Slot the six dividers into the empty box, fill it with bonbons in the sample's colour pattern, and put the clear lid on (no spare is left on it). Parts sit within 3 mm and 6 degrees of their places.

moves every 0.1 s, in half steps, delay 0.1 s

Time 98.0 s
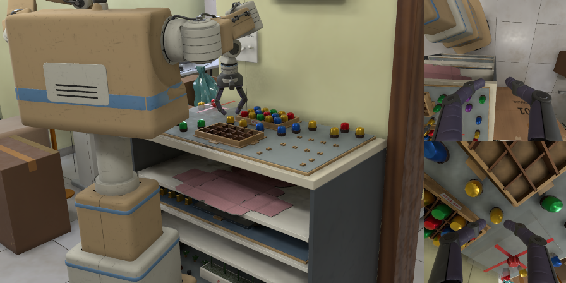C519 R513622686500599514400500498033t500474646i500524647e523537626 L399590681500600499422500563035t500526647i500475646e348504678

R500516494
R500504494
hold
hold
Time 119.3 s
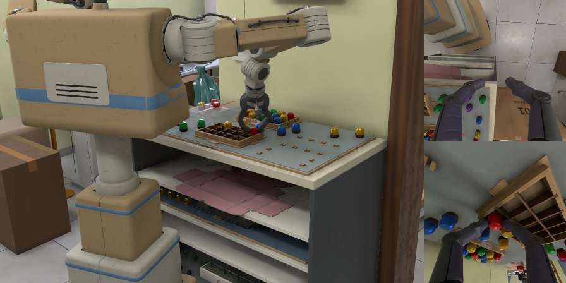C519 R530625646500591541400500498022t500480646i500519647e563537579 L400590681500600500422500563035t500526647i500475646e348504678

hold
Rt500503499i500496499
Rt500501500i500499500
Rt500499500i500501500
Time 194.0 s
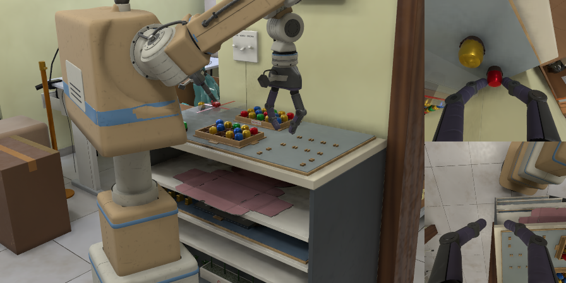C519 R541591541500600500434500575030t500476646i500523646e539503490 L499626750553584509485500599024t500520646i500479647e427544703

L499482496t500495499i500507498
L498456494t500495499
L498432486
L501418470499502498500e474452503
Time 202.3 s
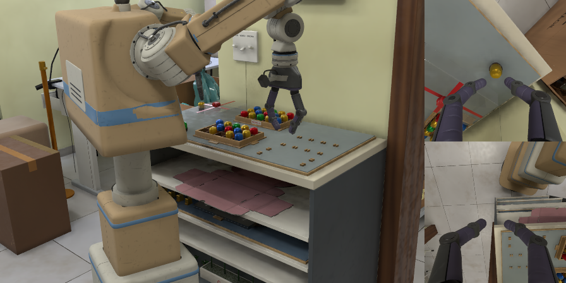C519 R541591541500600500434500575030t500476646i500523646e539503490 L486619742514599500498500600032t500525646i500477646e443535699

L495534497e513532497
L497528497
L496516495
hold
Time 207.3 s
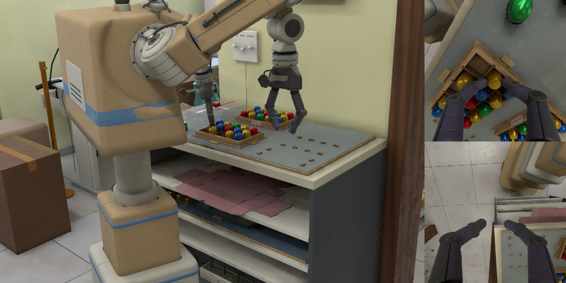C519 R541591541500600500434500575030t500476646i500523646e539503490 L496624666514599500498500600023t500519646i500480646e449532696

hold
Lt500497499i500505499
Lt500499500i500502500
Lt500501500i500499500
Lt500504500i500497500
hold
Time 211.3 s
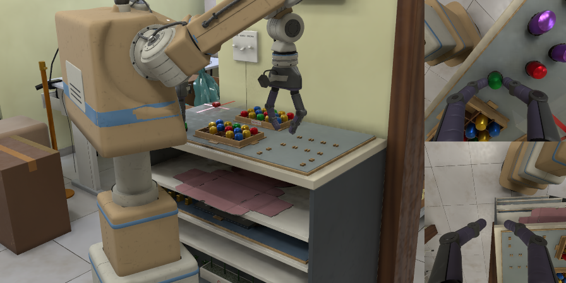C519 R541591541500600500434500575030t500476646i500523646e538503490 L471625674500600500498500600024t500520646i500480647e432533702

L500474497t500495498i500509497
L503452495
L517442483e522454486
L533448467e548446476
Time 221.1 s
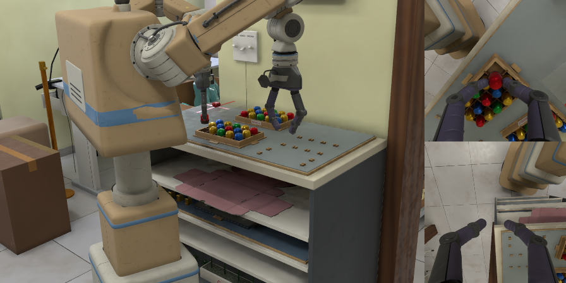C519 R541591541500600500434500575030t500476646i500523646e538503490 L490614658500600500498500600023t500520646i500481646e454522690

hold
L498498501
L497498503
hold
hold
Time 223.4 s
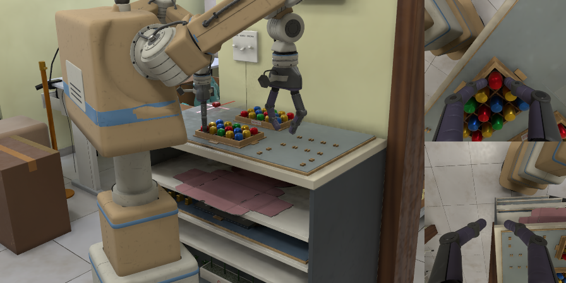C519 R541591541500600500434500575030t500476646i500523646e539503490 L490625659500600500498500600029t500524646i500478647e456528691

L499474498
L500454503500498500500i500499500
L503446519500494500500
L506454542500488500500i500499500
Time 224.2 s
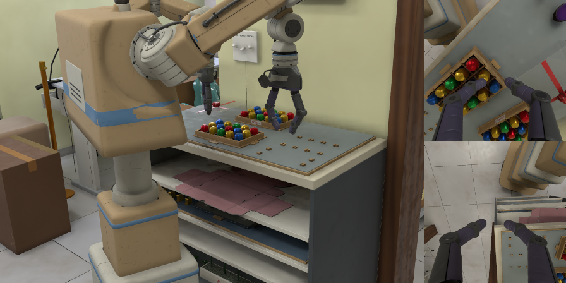C519 R541591541500600500434500575030t500476646i500523646e539503490 L494614678500600499479501598031t500524646i500477647e447523695

L520498611503470500500
L522496610502470499500
L519498607502470499500
L520498598503472500500
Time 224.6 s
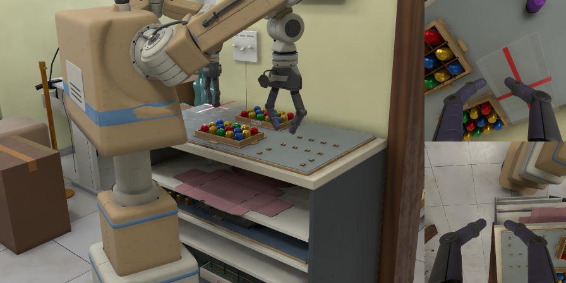C519 R541591541500600500434500575030t500476646i500523646e539503490 L498614701500600498459501591031t500524646i500477647e448524695

L516498578503478500500
L511498553504484499500
L503498526
hold
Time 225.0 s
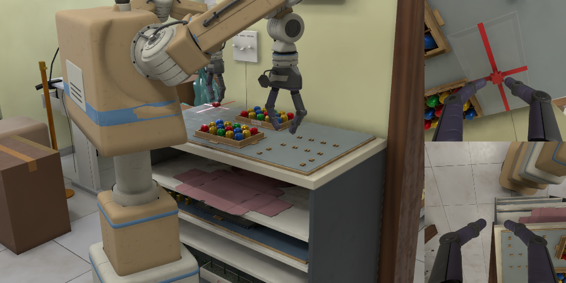C519 R541591541500600500434500575030t500476646i500523646e539503490 L501614713500600499448500586031t500524646i500477647e453527692

hold
hold
hold
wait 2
L499498496
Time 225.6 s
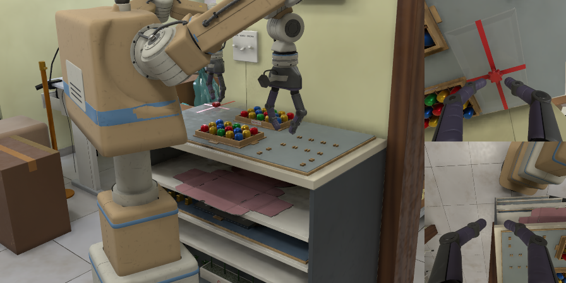C519 R541591541500600500434500575030t500476646i500523646e539503490 L501614714500600500448500586031t500524646i500477647e453526692

hold
hold
hold
L495508497t500505500i500494500
L492520496
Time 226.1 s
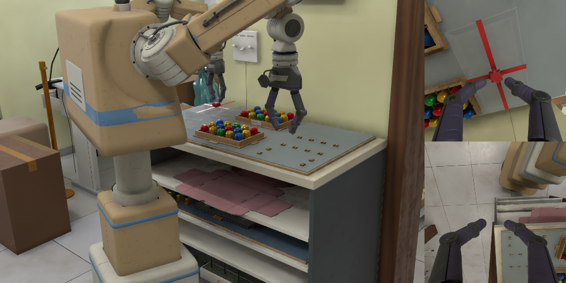C519 R541591541500600500434500575030t500476646i500523646e539503490 L501615713500600500448500586034t500526646i500476647e453527692

L493524498
L496520498
L499510498
hold
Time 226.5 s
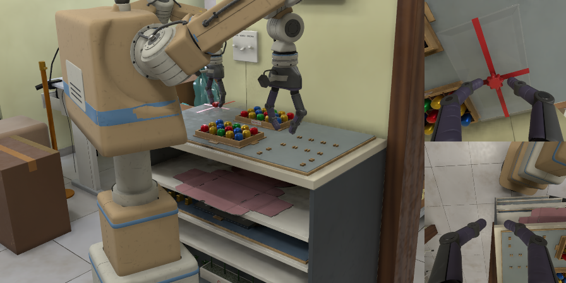C519 R541591541500600500434500575030t500476646i500523646e539503490 L501619713500600500448500586042t500529646i500471647e453530693

L497498497
hold
L497498497t500495500i500505500
hold
Lt500495500i500505500
Lt500495500i500505500
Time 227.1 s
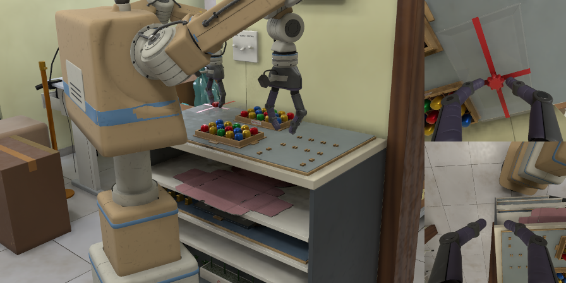C519 R541591541500600500434500575030t500476646i500523646e539503490 L501619713500600500448500586034t500525646i500475647e453530693

Lt500495500i500505500
Lt500500499i500505500
Lt500501500i500505500
Lt500493498i500508497
Lt500485495i500515494
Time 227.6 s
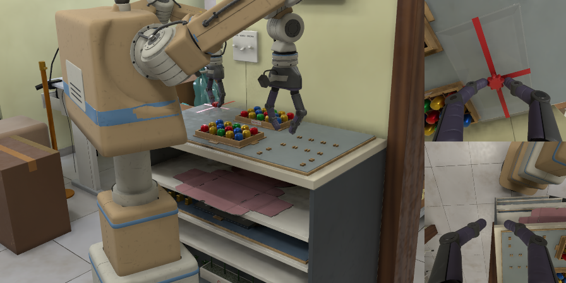C519 R541591541500600500434500575030t500476646i500523646e539503490 L501619713500600500448500586027t500523646i500480647e453530693

Lt500480493i500521491
L497494497t500483494i500522491
L497472497
L499450496i500523491
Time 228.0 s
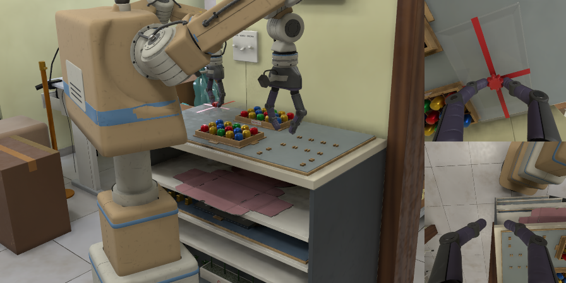C519 R541591541500600500434500575030t500476646i500523646e539503490 L500618713500600500448500586023t500520646i500480646e453529693

L499440493500502500500
L498446488500506500500
L501462476500516500500
L502478462500526500500e504478492
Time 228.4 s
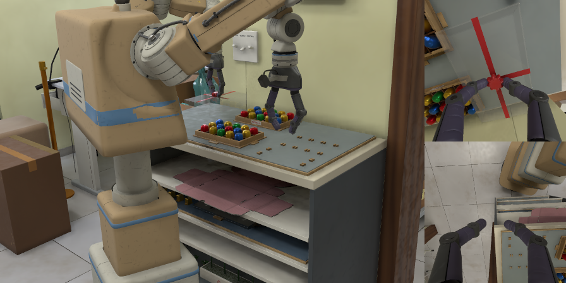C519 R541591541500600500434500575030t500476646i500523646e539503490 L501608711500600500453500588023t500520646i500480646e452523692

L504488452498534501500
L506492445498538501500
L508496444500538500500
L506498442500538500500
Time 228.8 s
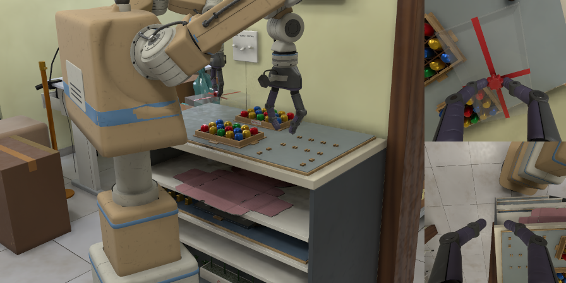C519 R541591541500600500434500575030t500476646i500523646e538503490 L503607701500600500477500597023t500520646i500480646e452520691

L505496444499538498500
L506496445499540498500
L506496445500540500500
L506496445500540500500
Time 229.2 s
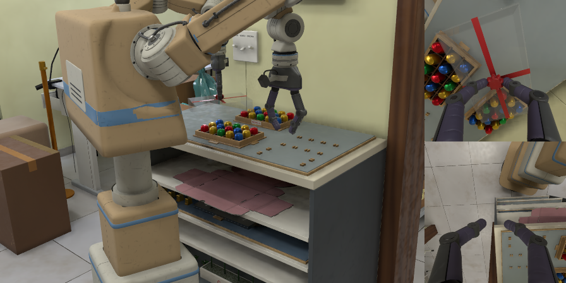C519 R541591541500600500434500575030t500476646i500523646e538503490 L504607690500600500504500600023t500520646i500480646e453518690

L506496445500538500500
L506496445498538501500
L506498445498538501500
L506498445499540498500
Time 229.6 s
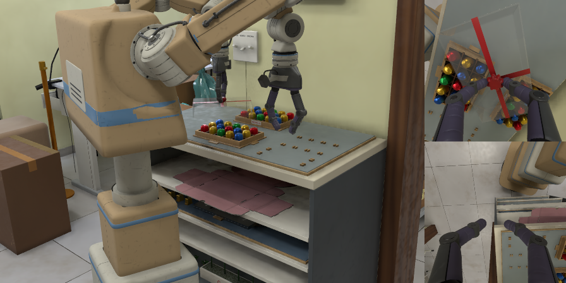C519 R541591541500600500434500575030t500476646i500523646e538503490 L506607679499600500532500595023t500520646i500480646e456517687

L506496445499540498500e522488479
L505496446500538500500
L506496445500538500500
L506496445500540500500
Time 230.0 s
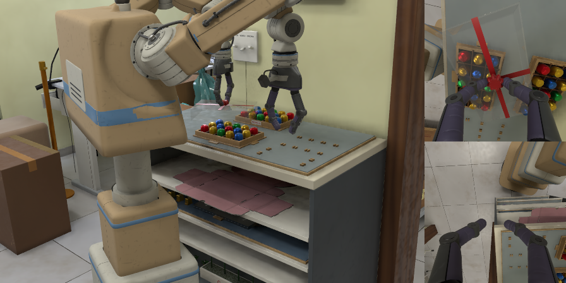C519 R541591541500600500434500575030t500476646i500523646e539503490 L508607668500600500557500582023t500520646i500480646e460515683

L506496445500538500500
L506498445500538500500
L504498449497536500500
L504498455497534500500
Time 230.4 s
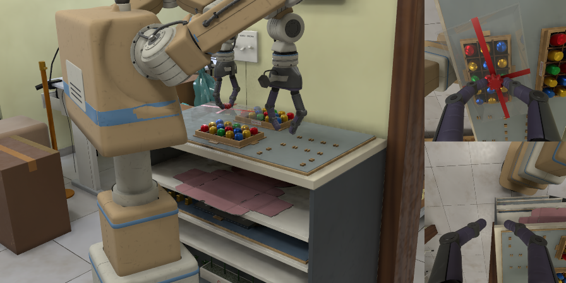C519 R541591541500600500434500575030t500476646i500523646e539503490 L510607657500600500577500563023t500520646i500480646e465514679

L501502467500524500500
L500506479500516500500
L499506490
hold
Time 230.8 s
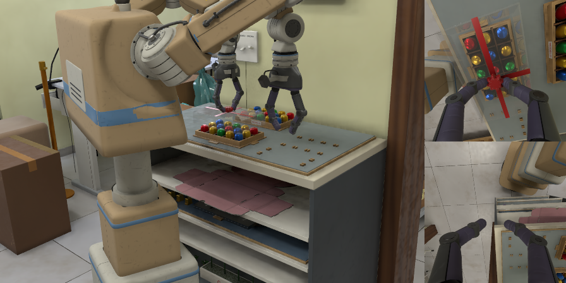C519 R541591541500600500434500575030t500476646i500523646e539503490 L510608652500600500585501553023t500520646i500480646e467514676

hold
hold
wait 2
L497496503
hold
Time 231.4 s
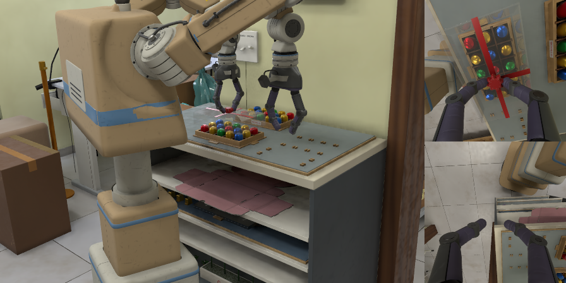C519 R541591541500600500434500575030t500476646i500523646e539503490 L510608652500600500585501553023t500520646i500480646e467514676

hold
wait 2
L497502500
L497506500
L497508500
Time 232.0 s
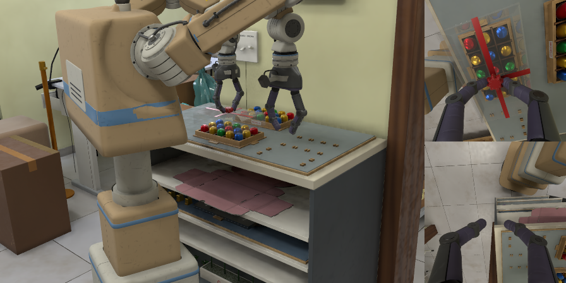C519 R541591541500600500434500575030t500476646i500523646e539503490 L510609652500600500585501553023t500520646i500480646e467515676

L497508500502502499500
L496510498
L496510498
L497508500
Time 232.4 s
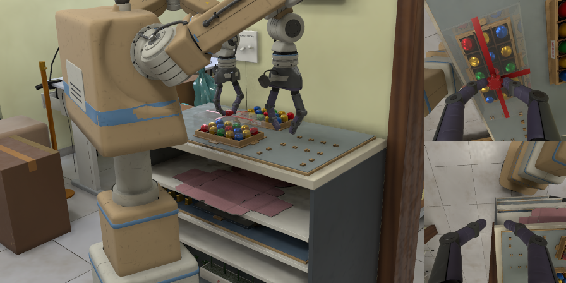C519 R541591541500600500434500575030t500476646i500523646e539503490 L510611652500600500585500552023t500520646i500480646e468516676

L497508500
L497508500
L497510500
L497510500
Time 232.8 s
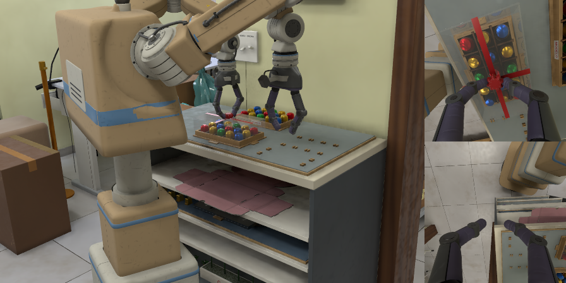C519 R541591541500600500434500575030t500476646i500523646e539503490 L510614652500600500585500552023t500520646i500480646e469518677

L497508500
L497508500
L497510500
L497512500
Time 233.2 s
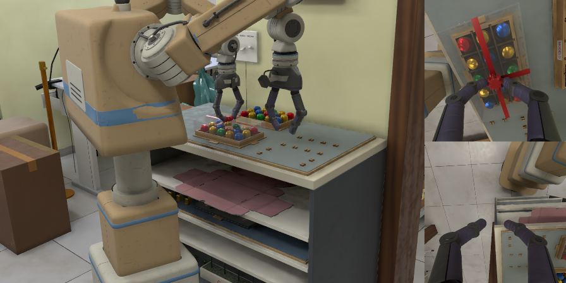C519 R541591541500600500434500575030t500476646i500523646e539503490 L510616652500600500585500552023t500520646i500480646e469519677

L497512500
L497512500
L496512501
L496506501
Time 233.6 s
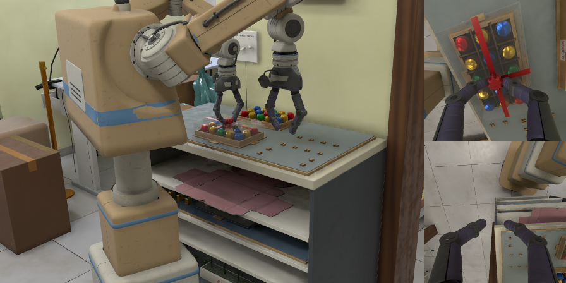C519 R541591541500600500434500575030t500476646i500523646e539503490 L510618652500600500585500552023t500520646i500480646e470521677

L497500500
L497498500
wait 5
Lt500492497i500512496
Lt500499500i500501500
Lt500502500i500498500
Lt500504500i500496500
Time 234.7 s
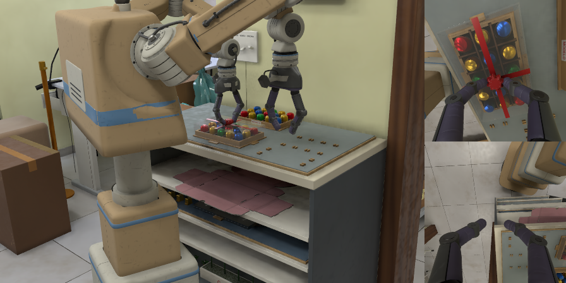C519 R541591541500600500434500575030t500476646i500523646e539503490 L510618652500600500585500552026t500522646i500479646e470521677

Lt500508500i500492500
Lt500508500i500491500
Lt500507500i500492500
Li500494501
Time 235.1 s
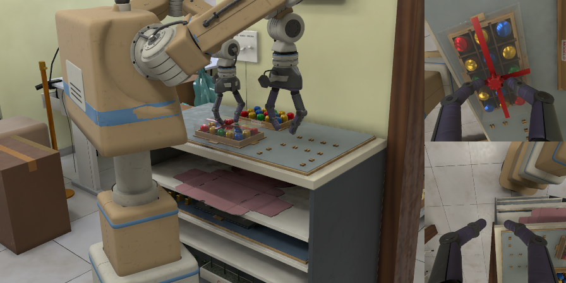C519 R541591541500600500434500575030t500476646i500523646e539503490 L510618652500600500585500552043t500530646i500471646e470521677

L497488500t500500501i500496501
L497468500t500497500i500503500
L493450501t500491498i500513497
L486442502t500487496i500521494
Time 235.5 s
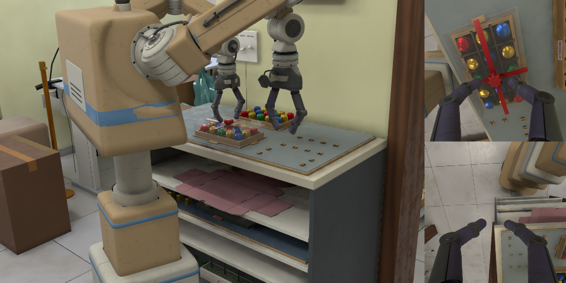C519 R541591541500600500434500575030t500476646i500523646e539503490 L510613652500600500585500553038t500527646i500473646e468517677

L471438506t500502501i500498501
L451432510t500507502
L438430513
L433434514i500495501
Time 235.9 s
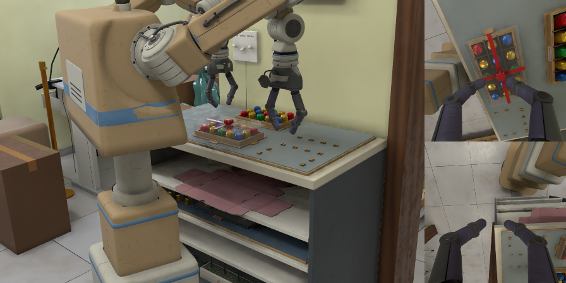C519 R541591541500600500434500575030t500476646i500523646e539503490 L502600654501600500585499552039t500529646i500473646e459509682

L443446514
L457458510
L473474505
L488488502
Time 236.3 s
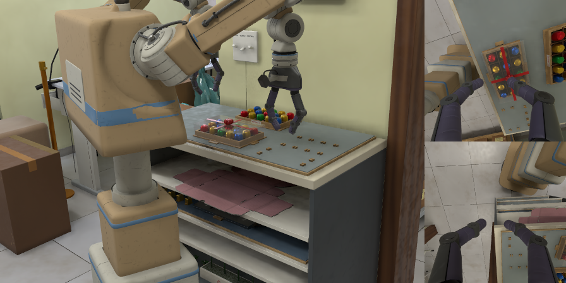C519 R541591541500600500434500575030t500476646i500523646e539503490 L493591656501600500585499552041t500529646i500471647e450505685

hold
hold
hold
L496498498
hold
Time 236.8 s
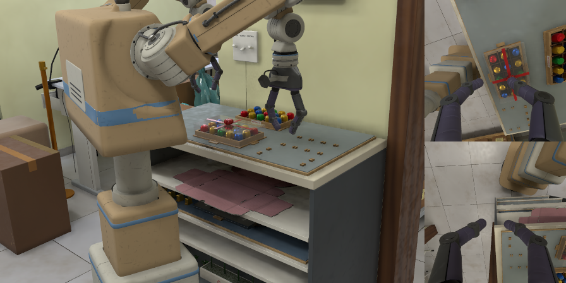C519 R541591541500600500434500575030t500476646i500523646e539503490 L493591656500600500585500552042t500529646i500471647e450504685

hold
hold
hold
hold
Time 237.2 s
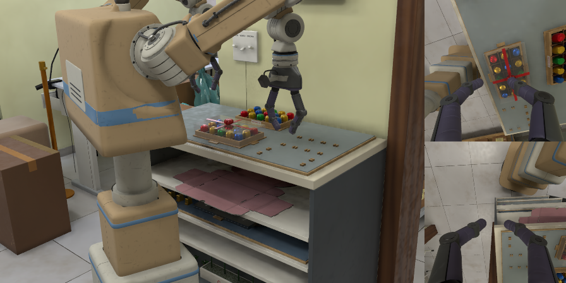C519 R541591541500600500434500575030t500476646i500523646e539503490 L492591656500600500585500552042t500529646i500471647e449504685

hold
hold
hold
hold
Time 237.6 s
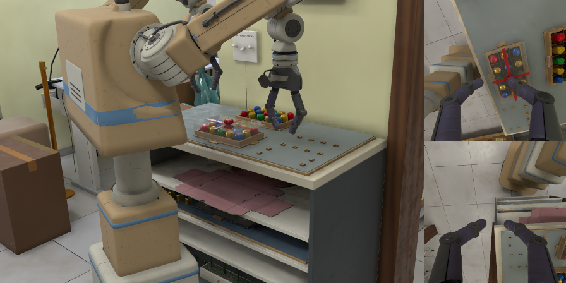C519 R541591541500600500434500575030t500476646i500523646e539503490 L492591656500600500585500552042t500529646i500471647e449504685

done
